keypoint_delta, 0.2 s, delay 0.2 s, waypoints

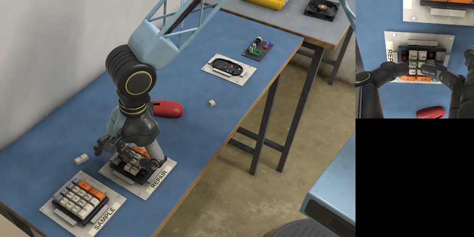R -95 734 577, -2 100 -2, -84 -1 55, 20, tips 0 -22 158, 30 103 173, 0 20 161, -30 102 172. Base. Camera 780, 1 71 70, 100 -1 0

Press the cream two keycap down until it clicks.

R504501514466498481473495476t500501500i500517489m500499500r500518488 B500500500
